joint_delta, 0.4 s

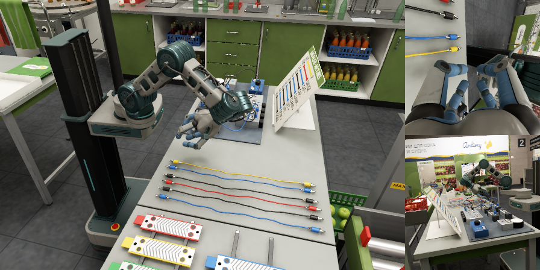R joints 52 -29 40 93 -67 104 -80, 356 -200 950, -76 7 -64, -39 74 55, 35, tips 0 -27 157, 27 0 157, 0 27 157, -27 0 157. Torso joints 567. Base. Camera 572 -1043 1584, -14 80 -59, 99 17 -1

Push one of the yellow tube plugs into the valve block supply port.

R543470543468475517518501t500500500i501500500m500500500r499500500 B500500500
